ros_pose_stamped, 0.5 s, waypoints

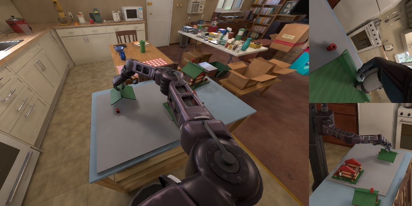R 673 -254 938, 35 -13 -93, 35 94 0, 9, tips 13 28 104, 20 50 105, 5 50 106, -8 34 51, -17 33 46. Base. Head -42 45. Camera 113 -57 1360, 52 -47 -71, -67 -75 0
pose: {position: {x: 0.6732, y: -0.2542, z: 0.9375}, orientation: {x: 0.177, y: 0.966, z: -0.034, w: 0.188}}
gripper: {position: 0.0094}
thumb: {thumb_x: 0.0134, thumb_y: 0.0279, thumb_z: 0.1044}
index: {index_x: 0.0195, index_y: 0.0502, index_z: 0.1053}
middle: {middle_x: 0.0054, middle_y: 0.0496, middle_z: 0.1059}
ring: {ring_x: -0.0079, ring_y: 0.0336, ring_z: 0.0515}
little: {little_x: -0.0171, little_y: 0.0328, little_z: 0.0464}
base: {forward: 0.0000, left: 0.0000, turn_left: 0.000}
head: {pan: -0.729, tilt: 0.792}

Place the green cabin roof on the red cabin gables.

pose: {position: {x: 0.6564, y: -0.2892, z: 1.0430}, orientation: {x: 0.322, y: 0.928, z: -0.062, w: 0.180}}
gripper: {position: 0.0000}
thumb: {thumb_x: 0.0140, thumb_y: 0.0410, thumb_z: 0.1004}
index: {index_x: 0.0186, index_y: 0.0439, index_z: 0.1034}
middle: {middle_x: 0.0050, middle_y: 0.0418, middle_z: 0.1027}
ring: {ring_x: -0.0078, ring_y: 0.0336, ring_z: 0.0488}
little: {little_x: -0.0174, little_y: 0.0328, little_z: 0.0439}
base: {forward: 0.0000, left: 0.0001, turn_left: 0.000}
head: {pan: -0.731, tilt: 0.791}
